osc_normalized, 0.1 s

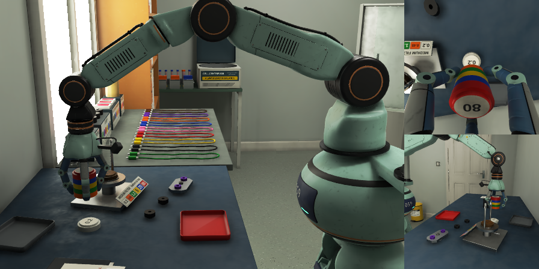R 650 13 101, 0 -1 -100, 72 69 -1, 50, tips 0 -32 146, 29 17 146, -29 17 146. Base. Camera 416 1029 516, -5 -96 -26, -100 5 0

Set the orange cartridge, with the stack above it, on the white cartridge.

[-0.006, 0.000, -0.015, 0.000, 0.000, 0.000, 0.50, 0.000, 0.000, 0.000, 0.000, 0.000, 0.000, 0.000, 0.000, 0.000, 0.000, 0.000, 0.000]
